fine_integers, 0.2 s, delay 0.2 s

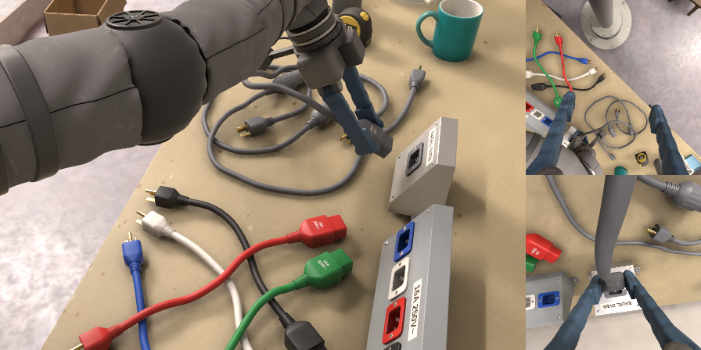R 710 35 92, 40 -27 -87, 57 82 1, 33. L 390 144 351, 0 0 -100, 0 100 0, 124. Camera 344 -546 642, 25 69 -68, 94 -35 -1
71010,3514,9225,7925,25278,-1983,3345,39018,14390,35102,31,-31411,24,12400

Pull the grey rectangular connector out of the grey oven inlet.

66604,7641,5214,7375,23894,-2486,2405,39002,14420,35099,29,-31416,28,12400
